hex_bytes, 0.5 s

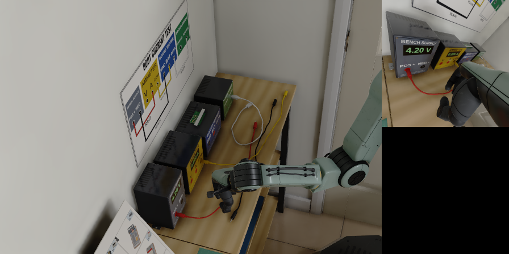R -17 1312 1008, -11 99 -8, -27 5 96, 10, tips 22 36 129, 23 77 131, 8 52 89, -13 48 79. Base. Camera 1389, -6 70 72, 100 8 0

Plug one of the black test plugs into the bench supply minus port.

5FC87F8698437EE3B2E96800800800800800800800800800800800800800800800
